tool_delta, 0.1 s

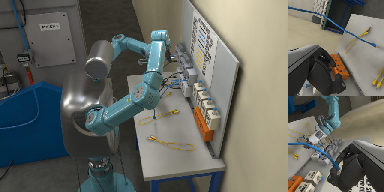R 121 724 1241, 46 89 6, -14 0 99, 3, tips 19 34 107, 19 57 107, 7 45 63. L 97 984 1408, 47 88 7, -14 0 99, 12, tips 17 -28 106, 17 -66 108, 7 -44 74. Base. Camera 1245, -1 61 79, 100 2 0

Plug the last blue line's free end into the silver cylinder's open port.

R500501500500500500497t500509496i501493496m500500500 L500500500500500500501t500500500m500500500
